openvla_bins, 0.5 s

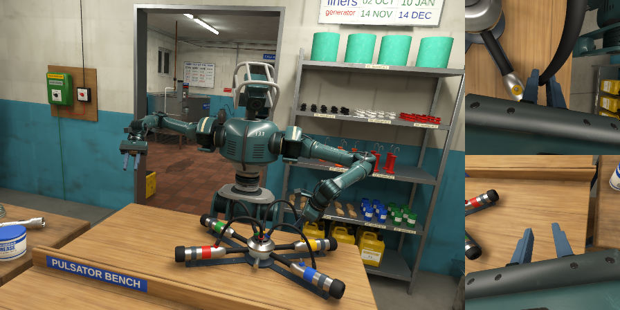R -425 52 1216, 1 86 -51, -99 -5 -12, 32. L 257 269 1148, -41 70 58, 42 -42 81, 14. Base. Camera 633, 8 -97 -24

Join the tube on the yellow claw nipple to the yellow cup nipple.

128 128 128 128 128 128 73 129 131 125 128 128 128 0 128 128 128
